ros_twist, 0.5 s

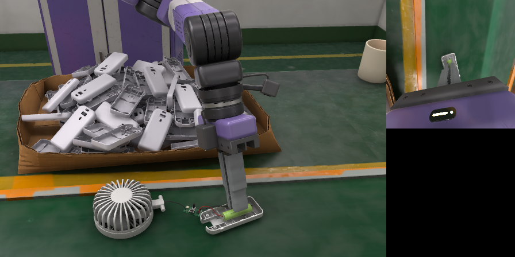R 580 534 26, 35 25 -90, 74 52 43, 5. Camera 1018 536 471, -81 -14 -57, -18 98 2

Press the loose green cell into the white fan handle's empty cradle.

twist: {linear: {x: 0.008, y: 0.005, z: 0.035}, angular: {x: -0.31, y: 0.44, z: 0.00}}
gripper: {position: 0.013}
